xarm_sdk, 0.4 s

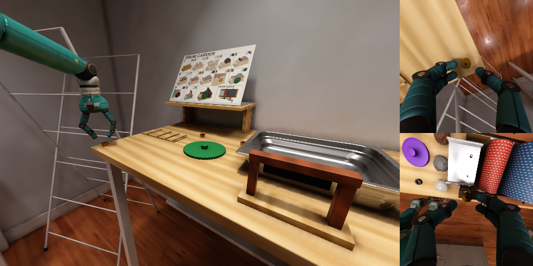R 460 -404 1041, 2 -3 -100, 21 -98 3, 34, tips 0 -26 145, 12 25 147, -12 25 147. L 410 677 912, 4 -3 -100, -86 50 -5, 34, tips 0 26 146, 12 -25 146, -12 -25 147. Base. Head 34 17. Camera 185 53 1083, 79 54 -30, 57 -82 0
right.set_servo_cartesian([460.5, -403.9, 1041.5, 178.3, -0.5, 12.3])
right.set_gripper_position(229)
right.move_thumb(0.0, -25.8, 145.4)
right.move_index(11.5, 25.4, 146.9)
right.move_middle(-11.5, 25.0, 146.9)
left.set_servo_cartesian([409.6, 677.3, 912.3, -177.3, -0.3, -120.2])
left.set_gripper_position(228)
left.move_thumb(0.0, 26.0, 145.7)
left.move_index(11.5, -24.7, 146.3)
left.move_middle(-11.5, -25.1, 146.7)
base.move(0.0, 0.0, 0.0)
head.move(34.5, 17.2)

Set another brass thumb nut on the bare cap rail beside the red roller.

right.set_servo_cartesian([460.9, -403.5, 1041.0, 178.3, -0.5, 12.3])
right.move_thumb(0.0, -25.9, 145.3)
right.move_index(11.5, 25.5, 146.8)
right.move_middle(-11.5, 25.5, 147.1)
left.set_servo_cartesian([410.2, 676.2, 877.9, -177.2, -0.2, -120.2])
left.move_index(11.5, -25.5, 146.3)
left.move_middle(-11.5, -25.5, 146.6)
base.move(0.1, -0.1, 0.0)
head.move(34.4, 17.2)
